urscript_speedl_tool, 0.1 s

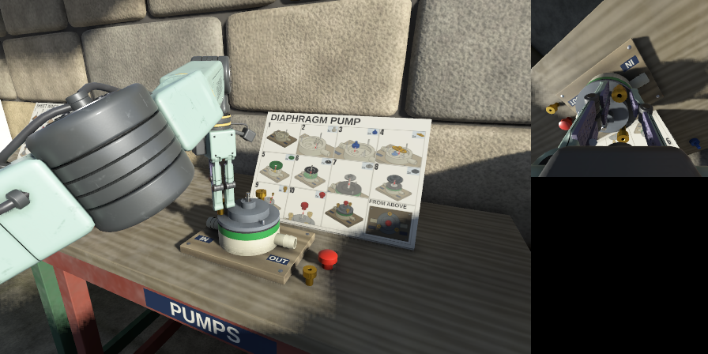R -101 248 596, 0 100 0, -48 0 88, 33. Base. Camera 372, 0 33 95, 100 1 0

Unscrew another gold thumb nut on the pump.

speedl(in_tool([0.000, 0.000, 0.000, 0.00, -0.01, 2.24]), a=5)
rq_move(186)
set_base([0.000, 0.000, 0.00])
